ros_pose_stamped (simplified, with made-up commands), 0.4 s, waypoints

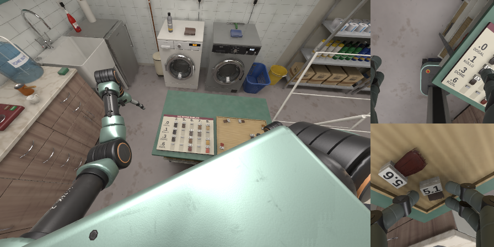R 120 -630 32, -32 -22 -92, 37 -92 9, 34, tips 0 -26 146, 12 25 147, -12 25 147. L 614 91 251, 0 0 -100, 0 -100 0, 126, tips 0 75 145, 12 -74 147, -12 -74 147. Base. Head -24 60. Camera 114 -30 830, 45 -20 -87, -41 -91 0
right_pose: {position: {x: 0.1197, y: -0.6303, z: 0.0317}, orientation: {x: 0.963, y: 0.178, z: -0.183, w: 0.081}}
right_gripper: {position: 0.0341}
right_thumb: {thumb_x: 0.0000, thumb_y: -0.0262, thumb_z: 0.1456}
right_index: {index_x: 0.0115, index_y: 0.0250, index_z: 0.1469}
right_middle: {middle_x: -0.0115, middle_y: 0.0248, middle_z: 0.1466}
left_pose: {position: {x: 0.6144, y: 0.0911, z: 0.2514}, orientation: {x: -1.000, y: -0.001, z: 0.001, w: 0.001}}
left_gripper: {position: 0.1261}
left_thumb: {thumb_x: 0.0000, thumb_y: 0.0751, thumb_z: 0.1454}
left_index: {index_x: 0.0115, index_y: -0.0741, index_z: 0.1465}
left_middle: {middle_x: -0.0115, middle_y: -0.0741, middle_z: 0.1465}
base: {forward: 0.0000, left: 0.0000, turn_left: 0.000}
head: {pan: -0.419, tilt: 1.048}

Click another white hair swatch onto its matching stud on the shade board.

right_pose: {position: {x: 0.1203, y: -0.6299, z: 0.0274}, orientation: {x: 0.963, y: 0.179, z: -0.183, w: 0.083}}
right_gripper: {position: 0.0324}
right_thumb: {thumb_x: 0.0000, thumb_y: -0.0237, thumb_z: 0.1456}
right_index: {index_x: 0.0115, index_y: 0.0220, index_z: 0.1469}
right_middle: {middle_x: -0.0115, middle_y: 0.0224, middle_z: 0.1465}
left_pose: {position: {x: 0.6147, y: 0.0911, z: 0.2514}, orientation: {x: -1.000, y: -0.001, z: 0.001, w: 0.000}}
base: {forward: -0.0001, left: 0.0000, turn_left: 0.000}
